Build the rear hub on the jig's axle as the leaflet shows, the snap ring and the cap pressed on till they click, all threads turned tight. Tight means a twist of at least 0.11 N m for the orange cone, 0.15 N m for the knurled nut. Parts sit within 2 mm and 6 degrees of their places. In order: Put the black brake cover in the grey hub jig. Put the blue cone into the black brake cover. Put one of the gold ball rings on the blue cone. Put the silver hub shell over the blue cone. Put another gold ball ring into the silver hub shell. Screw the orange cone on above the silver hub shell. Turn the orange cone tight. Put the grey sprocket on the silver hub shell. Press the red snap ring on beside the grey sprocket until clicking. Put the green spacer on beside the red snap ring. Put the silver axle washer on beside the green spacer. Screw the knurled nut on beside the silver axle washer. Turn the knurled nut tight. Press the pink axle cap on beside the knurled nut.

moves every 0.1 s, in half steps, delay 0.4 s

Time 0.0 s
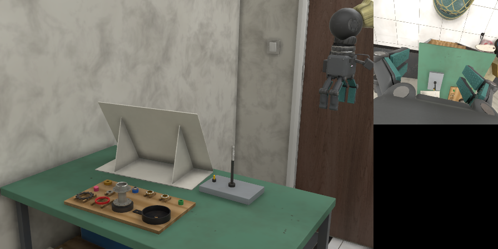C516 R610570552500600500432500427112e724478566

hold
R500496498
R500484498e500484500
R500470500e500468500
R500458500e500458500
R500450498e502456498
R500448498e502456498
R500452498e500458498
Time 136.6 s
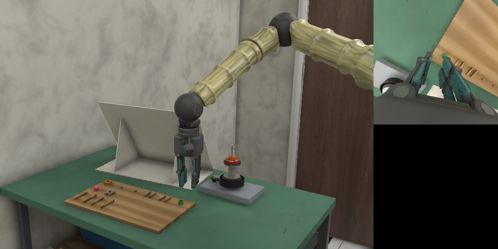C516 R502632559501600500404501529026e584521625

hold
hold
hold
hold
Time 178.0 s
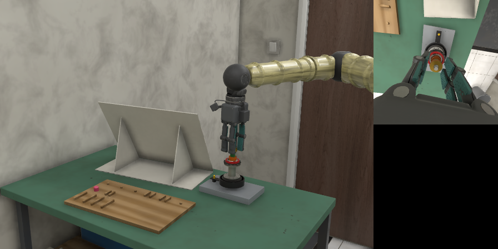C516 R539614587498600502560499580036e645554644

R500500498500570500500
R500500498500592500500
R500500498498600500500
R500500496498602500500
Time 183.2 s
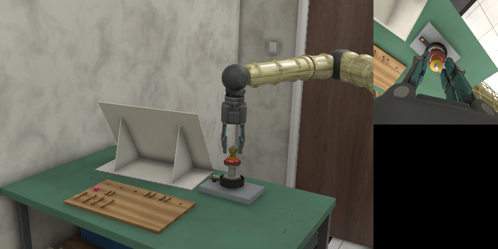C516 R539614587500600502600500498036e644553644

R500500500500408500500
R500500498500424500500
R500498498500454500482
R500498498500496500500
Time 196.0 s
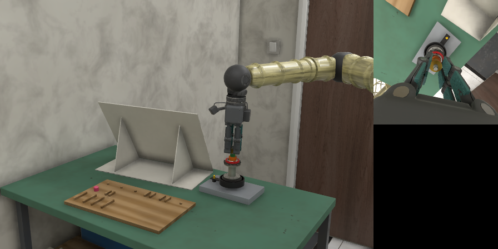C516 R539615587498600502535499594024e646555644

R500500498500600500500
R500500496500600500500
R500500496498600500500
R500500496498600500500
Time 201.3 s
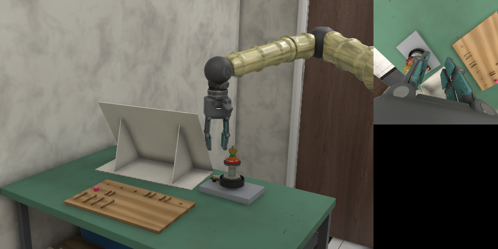C516 R524607573500600498400500494036e623532641

R389532512500516502500e417492455
R385534533500514502500e423506458
R380536541500514502500e427514460
R380536541500516502500e427516456
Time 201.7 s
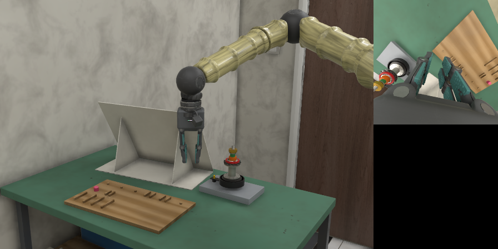C516 R501613560501600499400501506025e595518629

R380536541500516504500e424522452
R380534543502516504500e424528448
R384536543502516502500e423536444
R386536543502514502500e425542440
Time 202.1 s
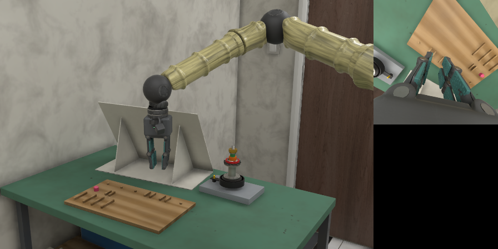C516 R476621567501600499402502518025e577518620

R388536541502514504500e427550438
R394538538502512504500e428558433
R413538532502508502500e439558436
R437538527502506502500
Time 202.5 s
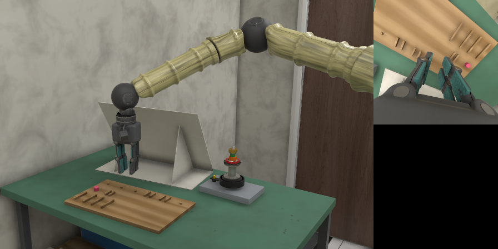C516 R453628575501600499404502528025e559524608

R460528519
R479514510
R493504507
hold
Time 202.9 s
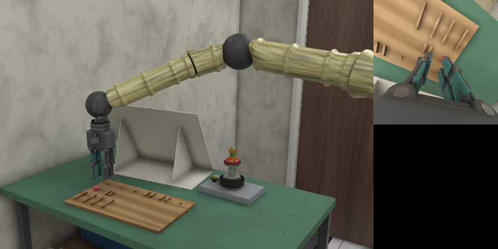C516 R429637584502600499407502536025e543536593

hold
R500500500
hold
hold
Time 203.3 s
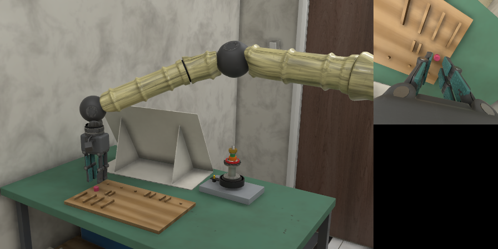C516 R425640586501600500407501537025e538542588

R497514494
R495530489
R497534488
R497526494
R500516498
R500510498
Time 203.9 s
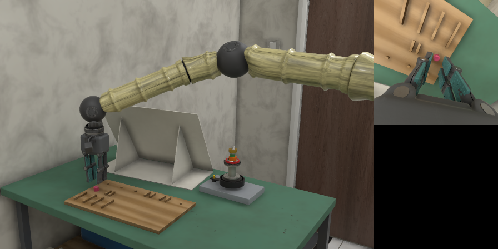C516 R425641586500600500407500537025e538542587

R500504498
hold
R502498500500500500482
hold
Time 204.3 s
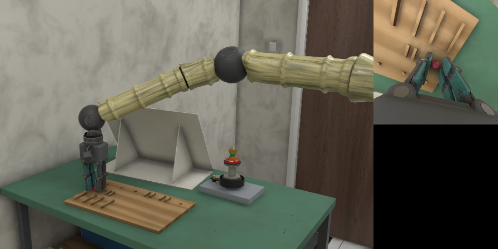C516 R424647585500600500407500537025e536546585

R500498498
hold
hold
hold
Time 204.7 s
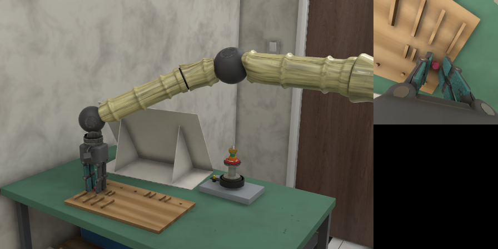C516 R424648585500600500407500537023e536546585

R502492498500500500504
R502482498
R512468497e514482521
R525460493
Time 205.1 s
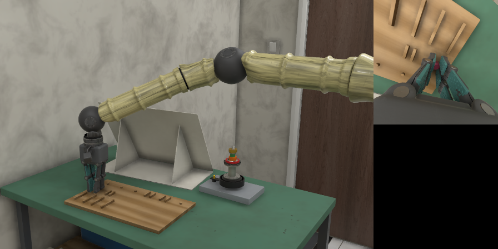C516 R424648585500600500407500537012e536546585

R551456486
R576456478
R599456469e568434571
R615460465e581442576
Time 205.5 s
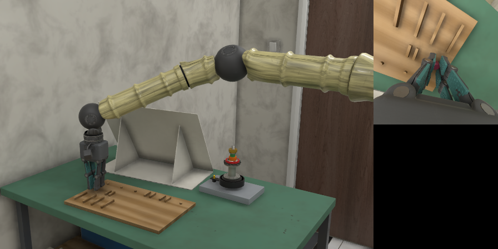C516 R425645584500600500407500537012e537544587

R619462465e580446568
R617464467e577456560
R615464465e577464556
R617464465e576470552
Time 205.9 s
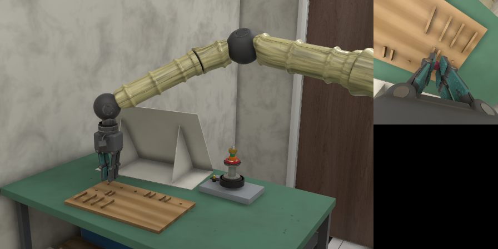C516 R440635579499600501407499537012e549530600

R617464467e576474548
R617464467e575480544
R615464467e575488542
R613464469500500498500e575496540
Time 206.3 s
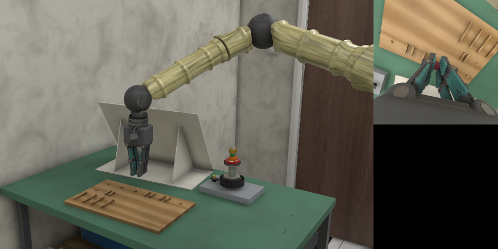C516 R462629573499600500407499537012e567520614

R609464484e581502543
R603462505e592512546
R596460532e606530551
R591460556e619556553
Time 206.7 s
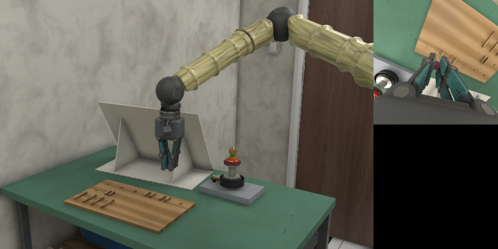C516 R490620564499600500407499537012e584516624

R584462569
R576468572
R570480569
R568494567
